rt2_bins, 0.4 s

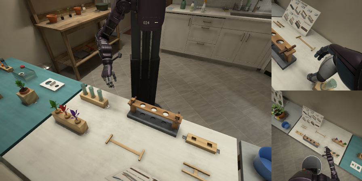R 354 -248 199, 12 28 -95, 96 -27 4, 50, tips 12 8 104, 20 70 105, 5 70 105, -8 34 55, -18 33 50. Base. Camera 1035 -156 724, -75 5 -66, 7 100 0

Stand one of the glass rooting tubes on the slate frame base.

0 108 89 127 145 125 70 97 128 128 128 128 128 128 128 128 128 128 128 128 128 128 128 128 128 128
